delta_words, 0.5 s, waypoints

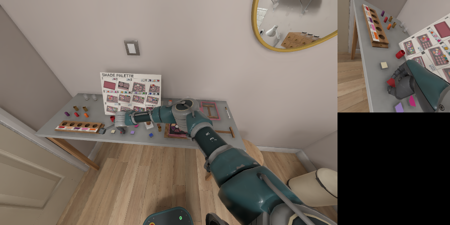R -304 613 424, -1 100 0, -64 -1 77, 11, tips 15 27 124, 15 64 125, 6 44 71, -10 40 63, -21 39 57. Base. Camera 629, 0 72 69, 100 0 0

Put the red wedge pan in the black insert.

R right 41 up 74 near 14 ccw 15 close 11t500504500i500497499m500500500r500500500l500500501
